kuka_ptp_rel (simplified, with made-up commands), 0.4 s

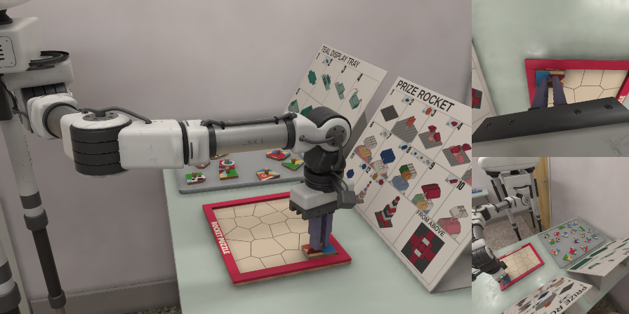R joints 71 94 -93 77 94 -88 77, 750 -331 37, 0 -1 -100, -95 -31 0, 11. Torso joints 545. Base. Camera 472 -994 526, 17 90 -41, 98 -19 -2

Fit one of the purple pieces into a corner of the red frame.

PTP_REL {A1 -0.34, A2 -0.58, A3 -0.26, A4 -0.71, A5 -0.44, A6 0.29, A7 -0.38}
GRIP(23.5)
